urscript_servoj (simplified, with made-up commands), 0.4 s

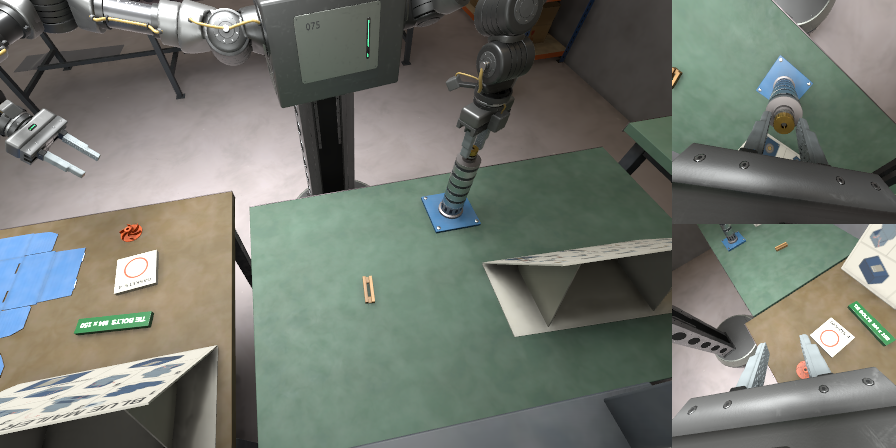R joints 43 115 -52 84 -76 63 -168, 263 -641 286, 35 61 -71, 87 -50 0, 44. L joints 131 26 -127 117 -59 25 -166, 473 213 243, 0 0 -100, -31 95 0, 36. Torso joints 676. Base. Camera 961 -241 790, -57 13 -81, 29 95 -5
right: servoj([0.7438, 2.0025, -0.9128, 1.4590, -1.3248, 1.1029, -2.9248])
right: rq_move(153)
left: servoj([2.2839, 0.4546, -2.2155, 2.0403, -1.0278, 0.4349, -2.8978])
left: rq_move(172)
set_torso([0.676])
set_base([0.000, 0.000, 0.0000])

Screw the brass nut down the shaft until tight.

right: servoj([0.7428, 2.0034, -0.9098, 1.4599, -1.3259, 1.1030, -2.9235])
left: servoj([2.2707, 0.4657, -2.1873, 2.0382, -1.0587, 0.4330, -2.2967])
